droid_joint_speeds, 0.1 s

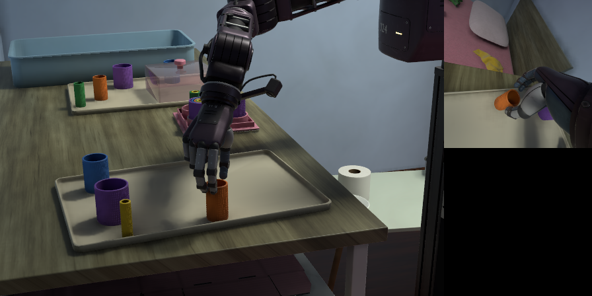R joints 78 -6 -92 65 66 -50 25, 525 220 70, -1 0 -100, 60 80 0, 43, tips 13 12 104, 20 67 105, 5 67 106, -8 34 55, -18 33 50. Torso joints 632. Base. Camera 745 1162 475, -22 -91 -34, -97 24 -2

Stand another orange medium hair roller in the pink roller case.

[-0.03, -0.01, -0.02, -0.03, -0.01, 0.03, -0.01, 0.58, 0.000, 0.011, 0.000, 0.000, -0.018, 0.000, 0.000, -0.018, 0.000, 0.000, 0.000, 0.000, 0.000, 0.000, 0.000, 0.000, 0.000, 0.000, 0.00]
